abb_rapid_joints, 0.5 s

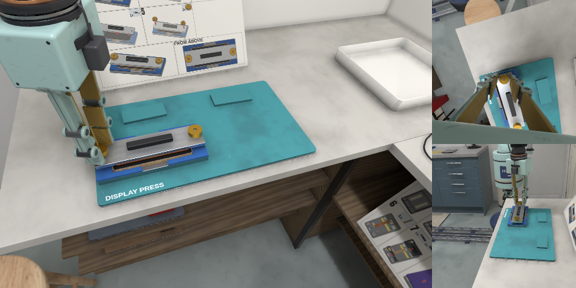R joints -13 52 87 0 41 -144, 892 195 72, 0 0 -100, 39 92 0, 38. Torso joints 163. Base. Camera 969 -193 461, 25 62 -74, 94 -33 5
MoveAbsJ [-12.8,52.1,86.7,-0.1,41.1,-144.2], vmax, fine, tool0;
g_MoveTo 38.2;
Set_torso [162.9];
Set_base [0.0,0.0,0.0];

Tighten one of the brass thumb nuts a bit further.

MoveAbsJ [-12.8,52.1,86.7,-0.1,41.1,-147.6], vmax, fine, tool0;
g_MoveTo 0.3;
Set_base [0.0,-0.1,0.0];
